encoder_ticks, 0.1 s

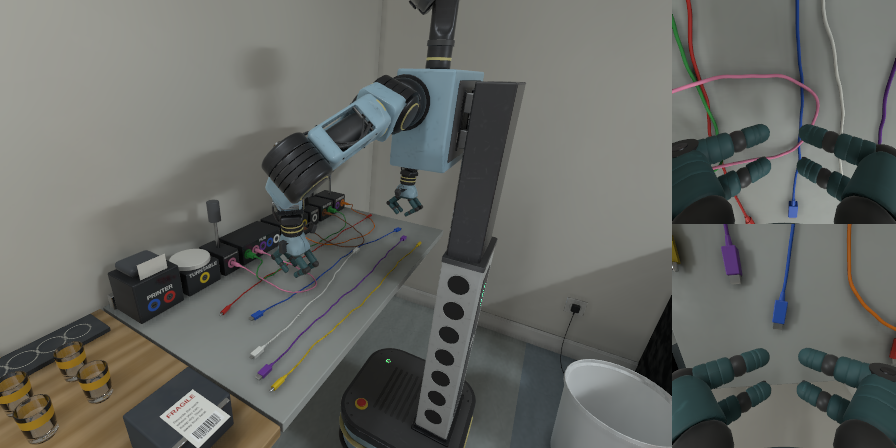R joints 49 88 -110 132 41 -46 66, 205 -305 46, 0 7 -100, 100 -8 0, 24, tips 19 -20 109, 19 20 109, -19 20 109, -19 -20 109. L joints 24 74 -69 120 54 -60 45, 297 280 44, -1 -7 -100, -99 11 0, 24, tips 19 20 109, 19 -20 109, -19 -20 109, -19 20 109. Torso joints 800. Base. Camera -230 947 566, 47 -79 -40, -85 -52 2
2604,3051,794,3546,2515,1522,2803,24,19,-20,109,19,20,109,-19,20,109,-19,-20,109,2321,2885,1260,3412,2663,1368,2558,24,19,20,109,19,-20,109,-19,-20,109,-19,20,109,800,0,0,2048

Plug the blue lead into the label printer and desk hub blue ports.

2596,3060,790,3549,2500,1527,2832,24,19,-20,109,19,20,109,-19,20,109,-19,-20,109,2312,2902,1262,3412,2668,1383,2571,24,19,20,109,19,-20,109,-19,-20,109,-19,21,109,800,0,0,2048
